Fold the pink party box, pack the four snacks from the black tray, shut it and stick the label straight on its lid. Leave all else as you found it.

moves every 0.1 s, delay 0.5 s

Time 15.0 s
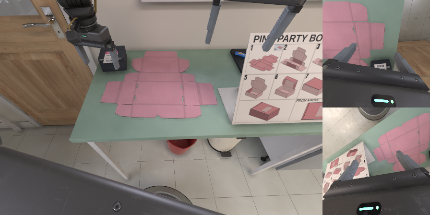C552 R543540326500600500403500524110e573463262 L448577358500600500403500524110e397503324

hold
R500498500 L500498500
R500494500e500495500 L500495500e500495500
R500489500e500489500 L500489500e500489500
R500483500e501482500 L500482500e500482500
R500478499e500478500 L500477499e500478500
R500472499e499475498 L500472499e500474499
R500471499e498475498 L500471499e501474499
R500473500e499476499 L500473500e501475499
R501476500e500477500 L500476500e500476500
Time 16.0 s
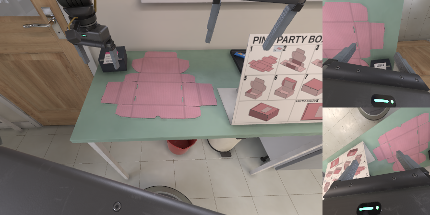C552 R543539326500600500403500524110e573462262 L448577359500600500403500524110e397502324

R501477500e500476500 L501477500e500476500
R501476500e500476500 L501476500e500476500
R500477500e500476500 L500477500e500477501
R500476500e500476500 L500476500e500476500
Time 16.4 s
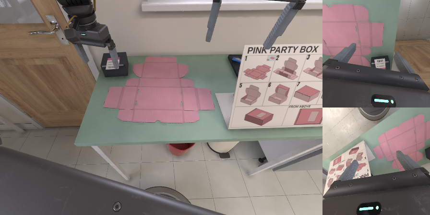C552 R543538326500600500403500524110e573463261 L447576358500600500403500524110e397502324

R500476500e500476500 L500475500e500476500
R500476500e500476500 L500476500e500476500
R500476500e500476500 L500476500e500476500
R500476499e500476500 L500476500e500476500
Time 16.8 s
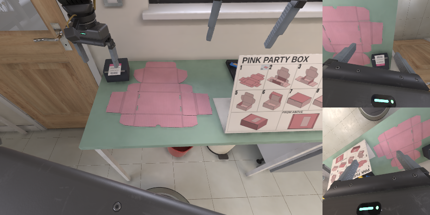C552 R543538326500600500403500524110e573463261 L448576358500600500403500524110e398502324

R500476499e500476500 L500476500e500476500
R500476499e501476500 L500476500e500476500
R500476500e500476500 L500476499e500476500
R500476500e500476500 L500476499e500476500
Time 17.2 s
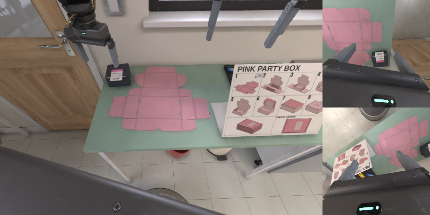C552 R543538326500600500403500524110e573463261 L448575359500600500403500524110e398502324

R500476500e500476500 L500476500e500476500
R500476500e500476500 L500476500e500476500
R500477500e501476501 L500477500e500477501
R500481500e502477502 L500481500e499479502
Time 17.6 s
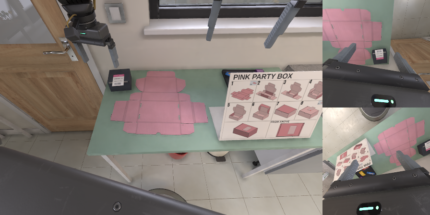C552 R543538326500600500403500524110e573463261 L448576359500600500403500524110e398502324

R500486500e503481503 L500486500e499483502
R500492500e502489502 L501492500
hold
L500499500
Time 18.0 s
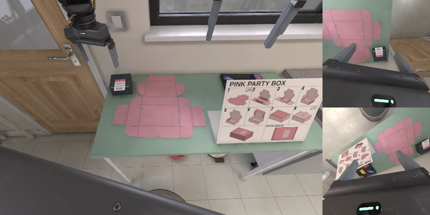C552 R543538326500600500403500524110e573461261 L447576359500600500403500524110e398501324

hold
hold
hold
B499500502
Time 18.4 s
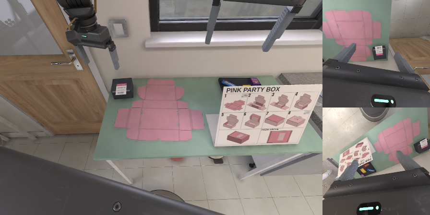C552 R543540326500600500403500524110e573463262 L448578359500600500403500524110e397503324

R501500500 B491500513
B479499531
R498499497 L497499496 B467499548
B462498554
R493496492 L494497493 B465499549
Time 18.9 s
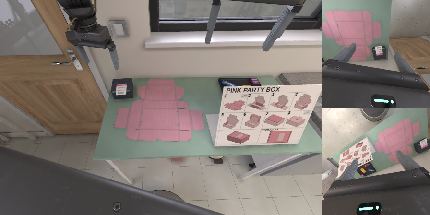C552 R543540326500600500403500524110e573463262 L448577359500600500403500524110e397503324

B476499535
hold
R511504509 L510502509
L509503509
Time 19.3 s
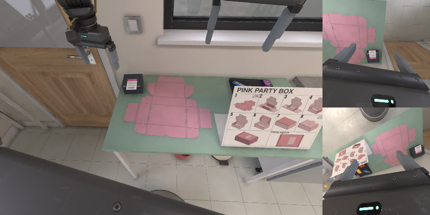C552 R543540326500600499403500524110e574463261 L447578358500600499403500524110e399503327

hold
hold
hold
hold
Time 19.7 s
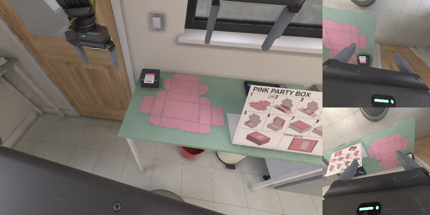C552 R543539327501600501403501524110e574463264 L448577359501600501403501524110e398504326

R502501502
hold
hold
hold
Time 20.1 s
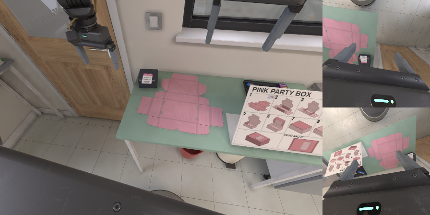C552 R543540326500600500403500524110e573463261 L447578358500600500403500524110e397503323

R502520508501521501500 L506515506502510501500e512496504
R506541520502541503500 L515531515504519502500e524494509
R512559530502555505500 L523543524505526503500e531500516
R515560535502557505500 L527544528505527504500
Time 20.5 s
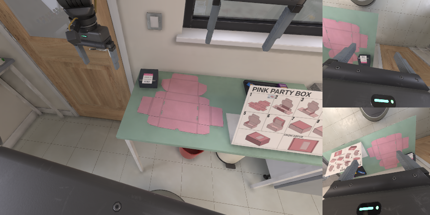C552 R543540326500600500403500524110e573463261 L447577358500600500403500524110e397503324

R513559533502558505500 L526544527506527503500
R508555529502557505500 L523543524506527503495
R505553525501558505500 L520543522506527502500e523532523
R505552525501558506500 L521543522506527503485
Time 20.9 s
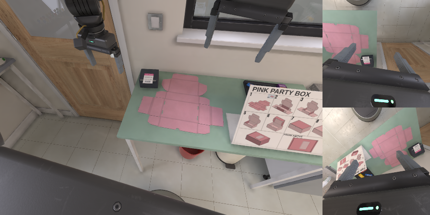C552 R544546330499600501411499546110e578467269 L450582362499600502406498535110e403502327

R507553528500557506500 L523543523506526503500
R508554530500557506500 L525544525506525503484
R509554529499558506500e506545528 L525544525505525503500e521536516
R508551526500557506500e505545525 L523543524505524502478e519539514
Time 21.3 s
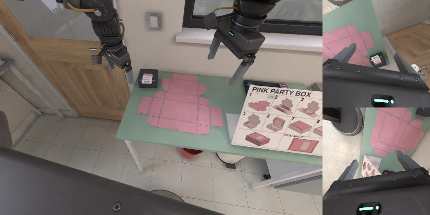C552 R548568341495600505466493594110e586480283 L458599370496600509424491564110e411507333

R508550525500557506500e504546523 L521541522505523502500e517542512
R509549525499557506500e503548521 L520540521505521502474e519538509
R512548525499557506500e500549519 L520538521505520502500
R515547525499558506500e499548516 L521538521505519502475
